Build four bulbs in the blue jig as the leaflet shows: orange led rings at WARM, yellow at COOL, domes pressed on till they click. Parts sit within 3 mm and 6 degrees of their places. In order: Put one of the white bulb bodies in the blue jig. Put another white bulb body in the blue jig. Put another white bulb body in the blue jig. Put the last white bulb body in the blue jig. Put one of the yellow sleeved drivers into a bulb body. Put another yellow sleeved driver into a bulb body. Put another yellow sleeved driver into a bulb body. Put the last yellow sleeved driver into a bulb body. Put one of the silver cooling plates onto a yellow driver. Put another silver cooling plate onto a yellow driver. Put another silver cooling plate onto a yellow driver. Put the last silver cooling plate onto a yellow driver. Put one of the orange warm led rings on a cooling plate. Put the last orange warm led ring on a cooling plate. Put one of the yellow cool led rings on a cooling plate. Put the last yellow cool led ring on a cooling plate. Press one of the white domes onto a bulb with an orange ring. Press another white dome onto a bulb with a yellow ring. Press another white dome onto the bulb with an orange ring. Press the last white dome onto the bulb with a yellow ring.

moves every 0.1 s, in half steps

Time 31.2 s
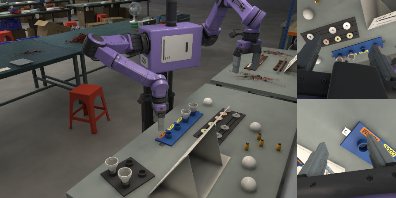C526 R511668508500600501479500598075e441571522 L606595504500600500409500460094e601528587

R411498403
R409498405
R409498405
R409500405
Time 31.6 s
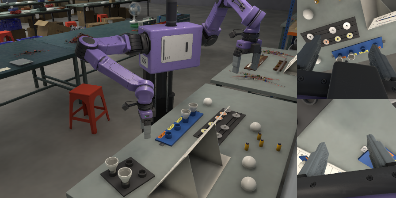C526 R495667491500600501479499598075e431575529 L606596504500600500409500460094e601528587

R411500405
R411500405
R413502405500502500500
R413504405e505510493
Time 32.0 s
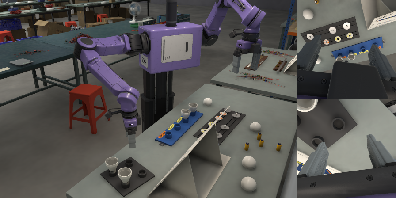C526 R479668474501600501479499598075e428577531 L606595504500600500409500459094e601528587

R415504406498502502500
R418504408498502502500
R432504421
R448504441
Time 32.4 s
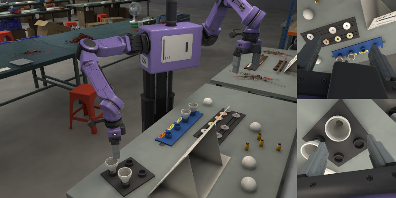C526 R465669459500600501480499598075e432578528 L606596504500600500409500460094e601527587

R469502463
R485500483
hold
hold
